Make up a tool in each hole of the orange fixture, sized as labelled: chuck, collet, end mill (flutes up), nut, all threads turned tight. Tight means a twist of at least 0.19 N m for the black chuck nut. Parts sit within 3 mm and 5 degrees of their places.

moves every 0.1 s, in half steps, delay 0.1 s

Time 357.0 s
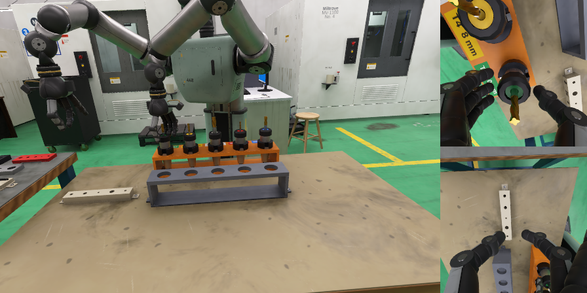C521 R374545433500600500489500599023t500479645i523603629m500520647r477603629e373456507 L443570468500600500474500404059t500539645i523463647m500463646r477463647e502460438

L502500502502388500500
L504500500502388500500e503524486
L504498500500390500500
L502498502500390498500
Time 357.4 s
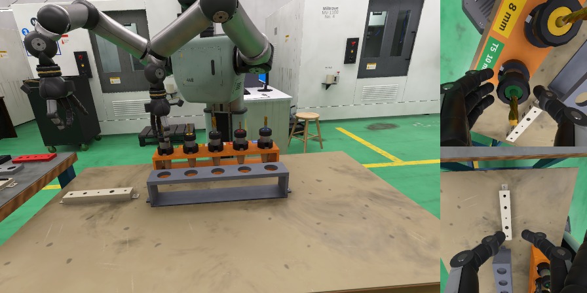C521 R374546432500600500489500599023t500479645i523603629m500520647r477603629e373456507 L443570468500600501555501416059t500539645i523463647m500463646r477463647e502465434

L502500502500386500500
L502500502500388500500e501524488
L504498502500390500500
L504498500500394500500e500510496
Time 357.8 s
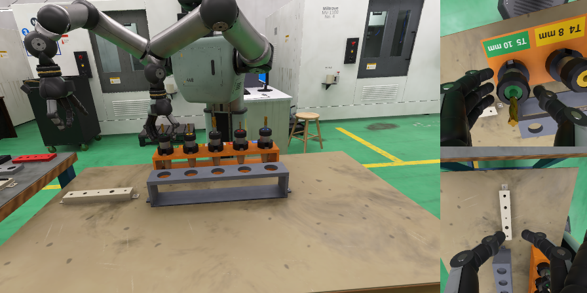C521 R374546432500600500489500599023t500479645i523603629m500520647r477603629e373456507 L442570468500600500599500486059t500539645i523463647m500463646r477463647e502471432

L502500500500434500500
L502500502500478500500
hold
hold
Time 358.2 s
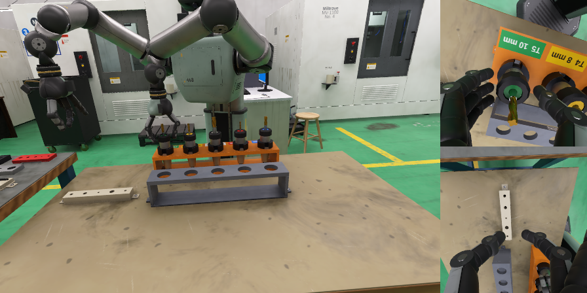C521 R374546433500600500489500599023t500479645i523603629m500520647r477603629e373456507 L442570468500600500597500526059t500539645i523463647m500463646r477463647e502472431

Lt500498500i500502500m500502500r500502500
Lt500495500i500505500m500505500r500505500
hold
L502498502500502500500t500495500i500505500m500505500r500505500
Lt500495500i500505500m500505500r500505500
L502498500500502500500t500495500i500505500m500505500
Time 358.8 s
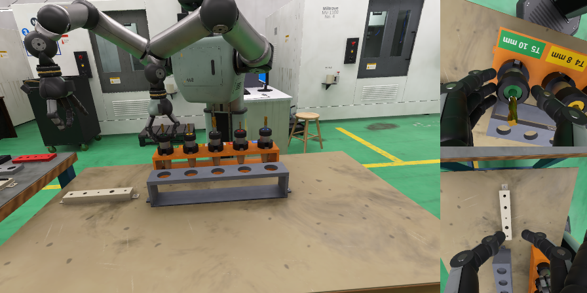C521 R374546433500600500489500599023t500479645i523603629m500520647r477603629e373456507 L442570468500600500597500525050t500535645i523467647m500467646r477468647e502472431

L504498500500506500500t500495499i500502500m500502500
L504498502500516500500t500490497i500504499m500505499r500504499
L502498502500552500500t500488497i500504499m500506499r500504499e501484506
L502498502500592502500t500491498i500503499
